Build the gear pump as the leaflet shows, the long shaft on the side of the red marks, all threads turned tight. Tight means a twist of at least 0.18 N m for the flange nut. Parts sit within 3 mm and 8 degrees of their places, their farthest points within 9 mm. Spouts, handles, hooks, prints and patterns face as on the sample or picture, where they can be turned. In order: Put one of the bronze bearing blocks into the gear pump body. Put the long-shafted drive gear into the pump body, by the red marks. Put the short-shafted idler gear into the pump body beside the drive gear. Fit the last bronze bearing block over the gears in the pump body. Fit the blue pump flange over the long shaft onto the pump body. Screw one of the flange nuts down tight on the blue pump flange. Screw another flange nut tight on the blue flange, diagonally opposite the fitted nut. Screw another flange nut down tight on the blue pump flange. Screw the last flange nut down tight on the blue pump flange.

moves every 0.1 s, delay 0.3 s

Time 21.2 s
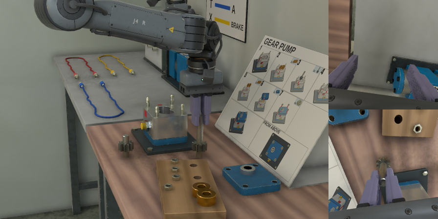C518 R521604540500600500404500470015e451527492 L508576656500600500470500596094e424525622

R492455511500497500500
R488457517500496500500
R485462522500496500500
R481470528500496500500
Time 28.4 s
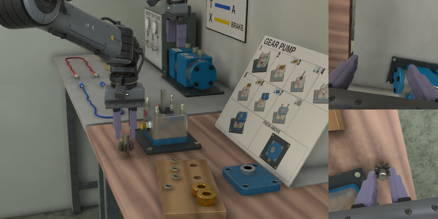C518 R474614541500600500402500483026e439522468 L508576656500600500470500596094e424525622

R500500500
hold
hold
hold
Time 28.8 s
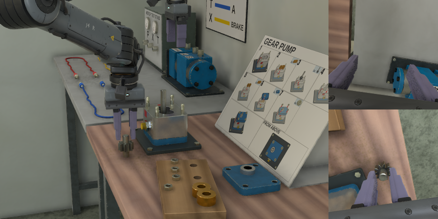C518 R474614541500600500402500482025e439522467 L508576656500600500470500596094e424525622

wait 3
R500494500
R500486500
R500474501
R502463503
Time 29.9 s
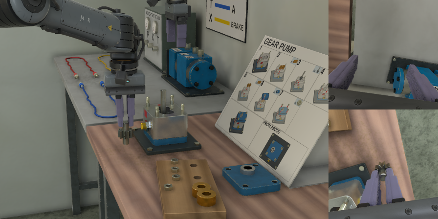C518 R475603541500600500402500482014e433521467 L508576656500600500470500596094e424525622

R528466526500496500500
R531472529500496500500
R532479530500496500500
R530486529500497500500
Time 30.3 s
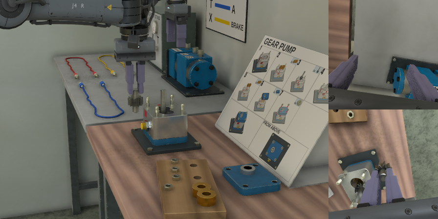C518 R482584548500600500403500477014e423524484 L508576656500600500470500596094e424525622

R524495523500498499500
R516504515500498499500
R508515507
R503523503
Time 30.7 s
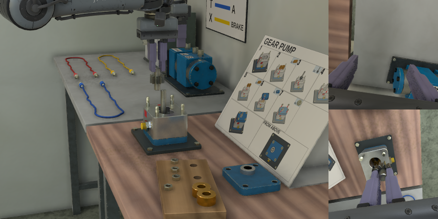C518 R496575561499600500404499472014e431526502 L508576656500600500470500596094e424525622

R500528501
R500528500
R500522500
R500515500
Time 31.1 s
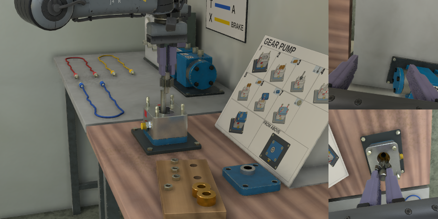C518 R500580565500600500405500470014e439527502 L508576656500600500470500596094e424525622

R500507500
R500501500
hold
hold
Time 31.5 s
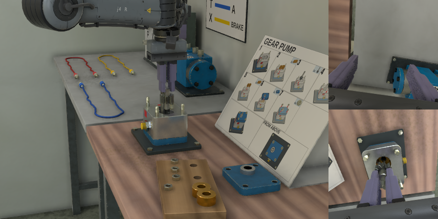C518 R500591565500600500405500470014e444527498 L508576656500600500470500596094e424525622

R500504500
R500509500
R500511499
R501511500
R500510501
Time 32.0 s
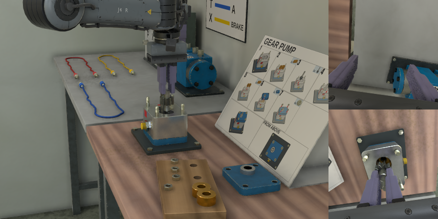C518 R500592565500600500405500470014e445527498 L508576656500600500470500596094e424525622

R500509500
R500509499
R500508500
R500508500
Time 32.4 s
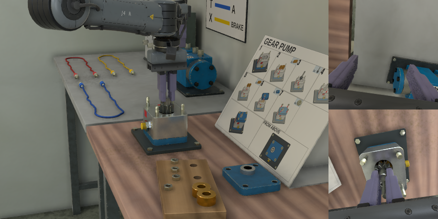C518 R500597565500600500405500470014e448527496 L508576656500600500470500596094e424525622

R500509500
R501508500
R500507500
hold
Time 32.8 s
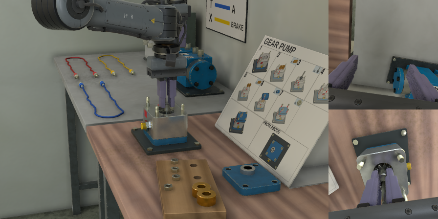C518 R500601565500600500405500470014e450527495 L508576656500600500470500596094e424525622

hold
hold
R500500500500500500511
hold
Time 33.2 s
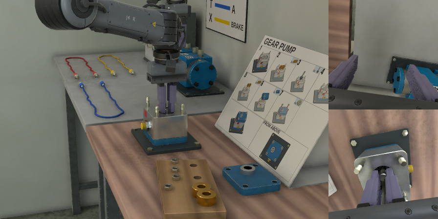C518 R500604565500600500405500470014e452527495 L508576656500600500470500596094e424525622

hold
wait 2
R500500500
hold
hold
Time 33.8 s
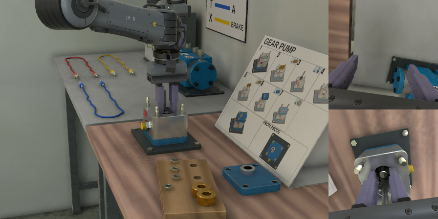C518 R500604565500600500404500470025e452527495 L508576656500600500470500596094e424525622

R500494500
R500485500
R500474501
R500465500
R500466498
R501475494500500500527
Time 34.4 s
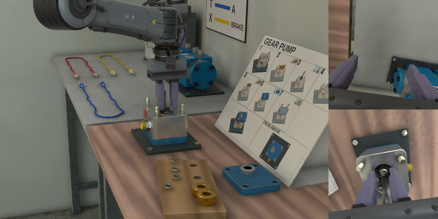C518 R501601565500600500405500470025e450527495 L508576656500600500470500596094e424525622

R503487485
R505497475
R507505463499501501500
R509510454
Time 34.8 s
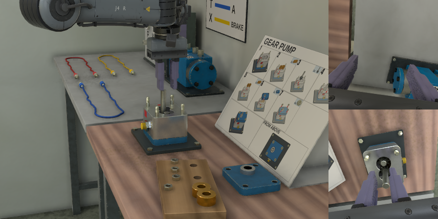C518 R501587564501600500405501470025e442527499 L508576656500600500470500596094e424525622

R510511450500501500500
R510511448
R510511449
R510511449500501500500
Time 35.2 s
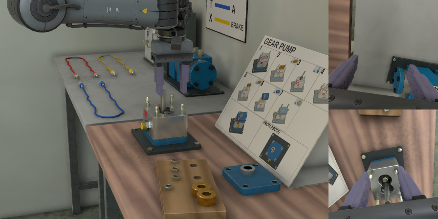C518 R504588549500600500404500471052e436527495 L508576656500600500470500596094e425525622

R511511449
R510511449499501500500
R510511449
R510511449500501499500
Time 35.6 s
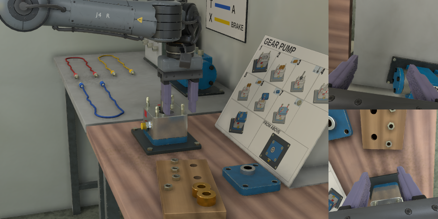C518 R508593525500600500404500472052e431526491 L508576656500600500470500596094e424525622

R511511449500501499500
R511511449
R511510450500501500500
R510510453
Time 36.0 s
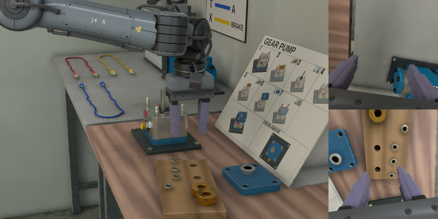C518 R513599503500600500404500474052e431526487 L508576656500600500470500596094e424525622

R507513463
R504517475499501500500
R502517487
R501514495
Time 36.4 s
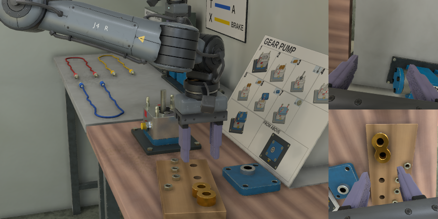C518 R517603481500600500403500475052e437525479 L508576656500600500470500596094e424525622

R500508499
R500502500
hold
hold
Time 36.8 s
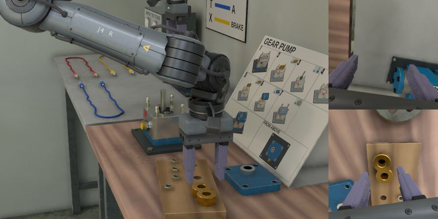C518 R519610473500600500403500475052e440523472 L508576656500600500470500596094e424525622

R500503501500500500496
R500507500
R500510500
R500511500
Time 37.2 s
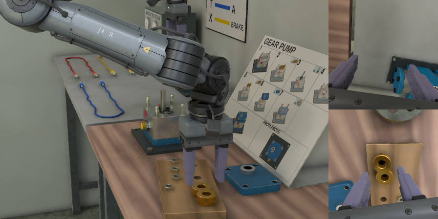C518 R519611473500600500403500475052e440523472 L508576656500600500470500596094e424525622

R500510500
R500507500
hold
hold
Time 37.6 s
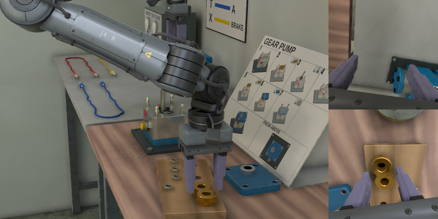C518 R519616473500600500403500475048e441523471 L508576656500600500470500596094e424525622

R500500500500500500460
R500500500500500500460
R500500500500500500460
hold
R500500500500500500463
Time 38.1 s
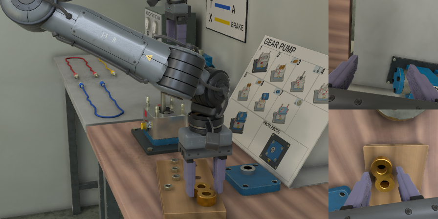C518 R518617473500600500403500475048e442523470 L508576656500600500470500596094e424525622

hold
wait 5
R500494500e497502505
R500486502
R500476508
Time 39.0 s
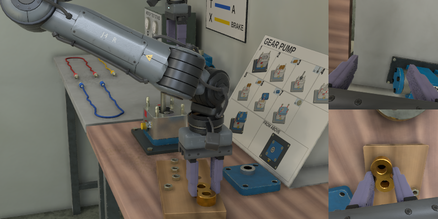C518 R519617473500600500403500475037e442523470 L508576656500600500470500596094e424525622

R498468514
R494471526500499500500
R492479538
R491483546
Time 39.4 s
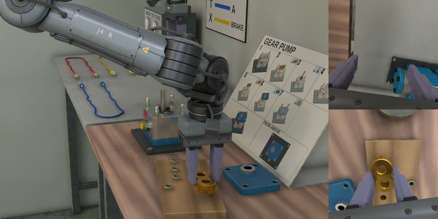C518 R518609476500600500403500475037e439524473 L508576656500600500470500596094e424525622

R491484550
R490485551501499500500
R490486551
R490485551500499500500
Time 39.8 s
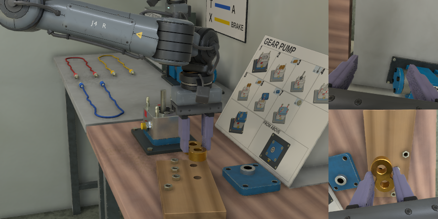C518 R515600493500600499403500475037e434526483 L508576656500600500470500596094e424525622

R490485551
R490485551500499500500
R490485551
R490485551501499500500
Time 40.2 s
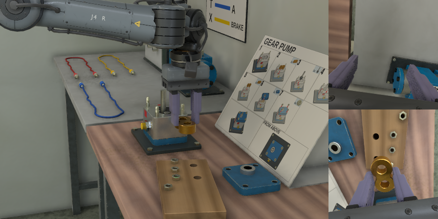C518 R510594516500600499404500473037e430526489 L508576656500600500470500596094e424525622

R490485551
R490485551
R490485551500499500500
R491486548
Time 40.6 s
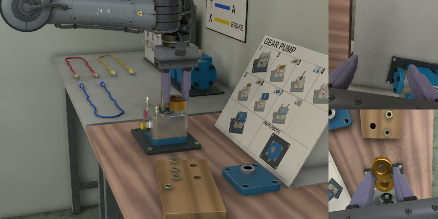C518 R505587539500600500404500472037e431526494 L508576656500600500470500596094e424525622

R492489542
R494498532501499501500
R495507521
R498512511
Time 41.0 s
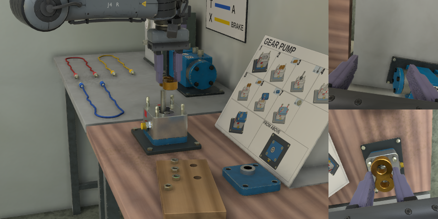C518 R501581561501600499404500471037e437527500 L508576656500600500470500596094e424525622

R499513504
R500507501
hold
hold
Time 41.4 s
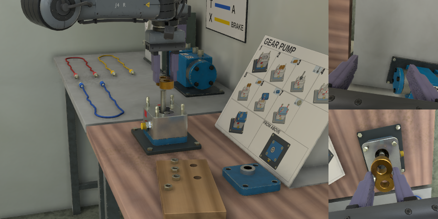C518 R499585569500600500404500470037e442527503 L508576656500600500470500596094e424525622

R501502500
R501505500
R500507500
R500508500
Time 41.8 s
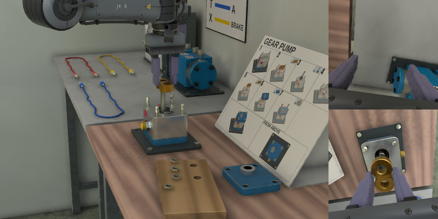C518 R499587569500600500404500470037e443527502 L508576656500600500470500596094e424525622

R500512500
R501516500
R500518500
R500517500
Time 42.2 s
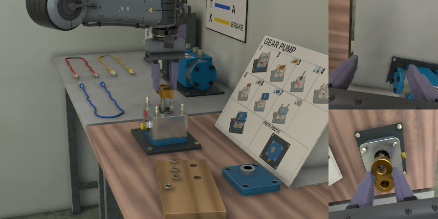C518 R499591569500600500404500470037e445527501 L508576656500600500470500596094e424525622

R500514500
R500510500
R500508500
R501506500
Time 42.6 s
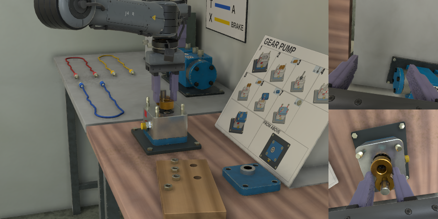C518 R499599569500600500404500470037e450527498 L508576656500600500470500596094e424525622

R500506500
R500505500
hold
hold
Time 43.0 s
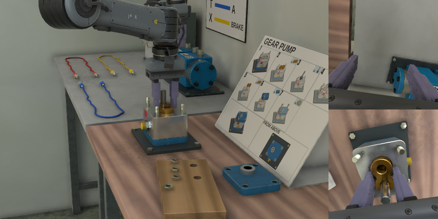C518 R499603569500600500405500470037e453527497 L508576656500600500470500596094e424525622

hold
R500500501500500499511
hold
hold
hold
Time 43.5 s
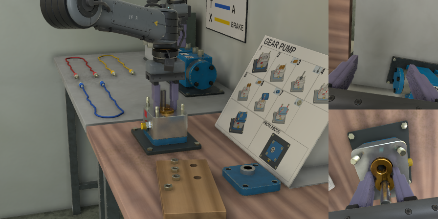C518 R499604569500600500404500470037e453527497 L508576656500600500470500596094e424525622

hold
hold
hold
hold
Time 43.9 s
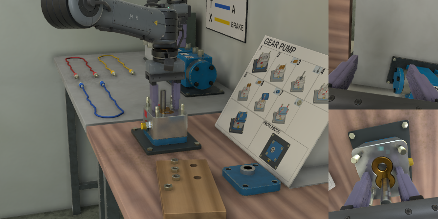C518 R499604569501600500404501470048e454527497 L508576656500600500470500596094e424525622

R500494499
R500487500
R499476501
R500467500
R502467497499498501500
R505473494499496501500
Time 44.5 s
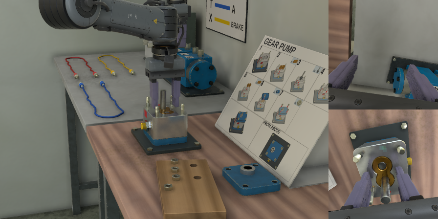C518 R499601569501600500405501470048e452527497 L508576656500600500470500596094e424525622

R510484487500491500500
R516495479500485500500
R523505470499479500500
R528510465500474500500
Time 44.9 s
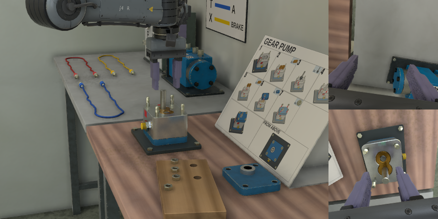C518 R500588568500600500405500468048e444527502 L508576656500600500470500596094e424525622

R530514461500472500500
R530516461500472500500
R530516462500472500500
R530515462500471499500
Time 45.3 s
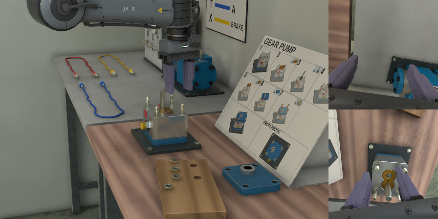C518 R510589555500600500420500440048e446527501 L508576656500600500470500596094e424525622

R530515461500471499500
R530516461500471500500
R530516462500472500500
R529516462500472500500e531483473
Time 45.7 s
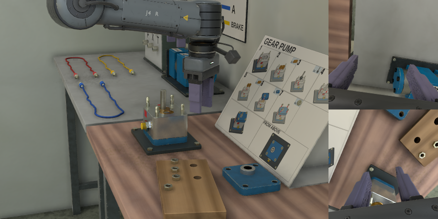C518 R523596538500600500454500411048e458526492 L508576656500600500470500596094e424525622

R528516463500473500500e527483479
R526515466500474500500e526483484
R521517473500480500500e521487491
R514519482500486500500e515491499
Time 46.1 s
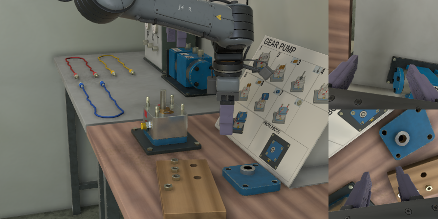C518 R536603521500600500496500400048e474519477 L508576656500600500470500596094e424525622

R507518491500492500500
R503514497
R500508500
hold
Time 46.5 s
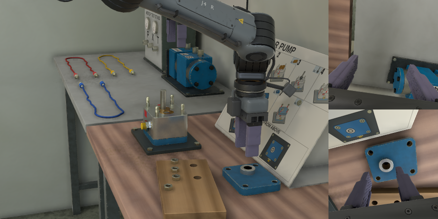C518 R545611509500600500527500404048e483513474 L508576656500600500470500596094e424525622

hold
hold
R500504500500500500496
R500508499
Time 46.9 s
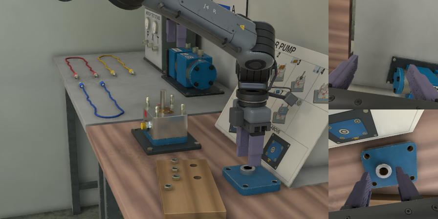C518 R546615508500600500530500404048e485512475 L508576656500600500470500596094e424525622

R500511500
R500512500
R500511501
R500508500
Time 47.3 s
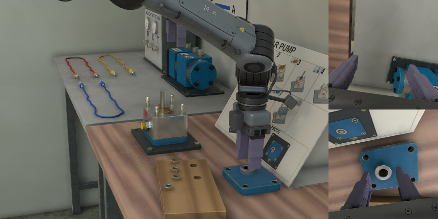C518 R546617508500600500530500404048e485512476 L508576656500600500470500596094e424525622

R500504500
hold
hold
R500500500500500499460
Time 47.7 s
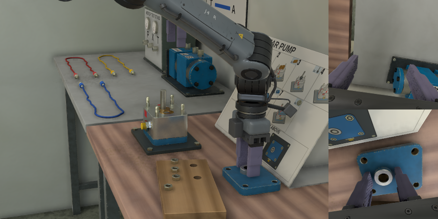C518 R546622508500600500529500404044e487512479 L508576656500600500470500596094e424525622

R500500499500500500460
R500500499500500500460
hold
R500500500500500500466
hold
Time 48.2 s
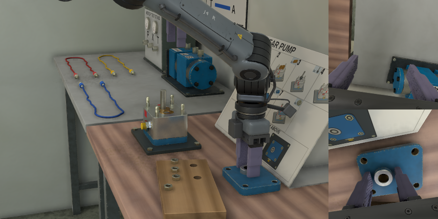C518 R546622508500600500530500404044e486512479 L508576656500600500470500596094e424525622

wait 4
R500494500
R500487501
R501474501
R500463502
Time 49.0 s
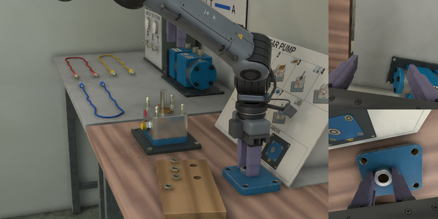C518 R546622508500600500529500404033e486512479 L508576656500600500470500596094e424525622

R496460507e490502488
R490463514e489505496
R482470524e488507503
R478476532e488509509
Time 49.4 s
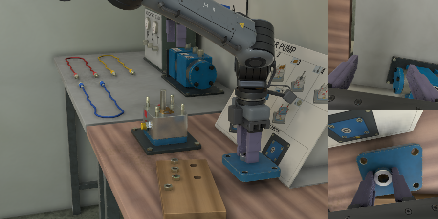C518 R546612508500600500529500404033e484512473 L508576656500600500470500596094e424525622

R474479537e489511515
R474480537e490511519
R478483532e496506516
R483485528e515493500
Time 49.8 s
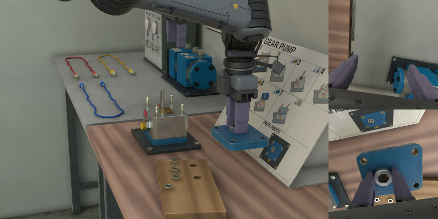C518 R539598518500600500529500404033e479515473 L508576656500600500470500596094e425525622

R485486524e532481488
R482485525e538475490
R475483532e540473499
R472483537e539474510
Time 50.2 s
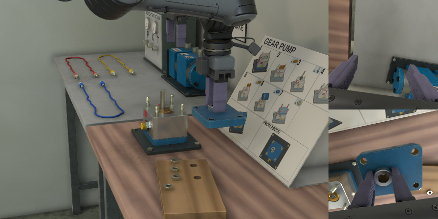C518 R528591532501600500529500404033e479517478 L508576656500600500470500596094e424525622

R471483538e535477520
R470485539e530481528
R470488540e523485534
R471490539e518488537
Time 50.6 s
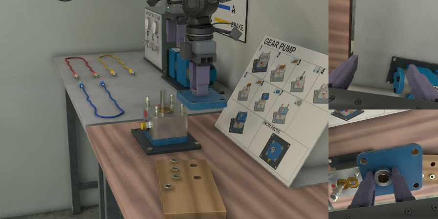C518 R519585545501600500529500404033e495506477 L508576656500600500470500596094e424525622

R473492537e514488537
R479499529e510490532
R486507520e506492523
R492512511e503495514
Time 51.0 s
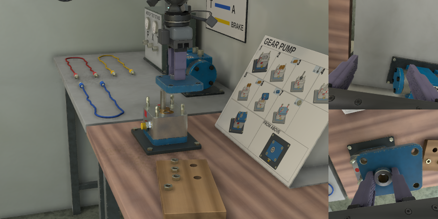C518 R505580563500600500529500404033e505499491 L508576656500600500470500596094e424525622

R497512505e502497508
R500509501e501498503
Re501499501
R500499500
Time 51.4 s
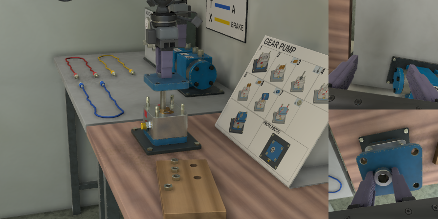C518 R498583572500600500529500404033e508496502 L508576656500600500470500596094e424525622

hold
hold
R500502500
R500506500
